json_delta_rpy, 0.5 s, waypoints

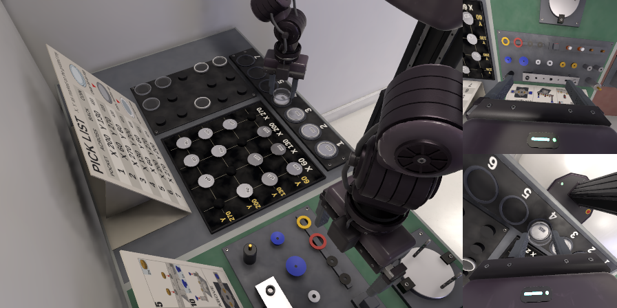R 176 -226 47, 0 0 -100, -70 71 0, 50. L 417 286 236, 0 0 -100, 0 100 0, 110. Base. Camera 658 396 742, -28 -55 -79, -88 47 -2

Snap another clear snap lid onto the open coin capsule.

{"right": {"position": {"x": -0.7, "y": 0.2, "z": -13.5}, "grip": 0.36}, "left": {"position": {"x": -0.1, "y": -0.1, "z": 0.0}}, "base": {"forward": -0.1, "left": -0.2, "turn_left": 0.0}}
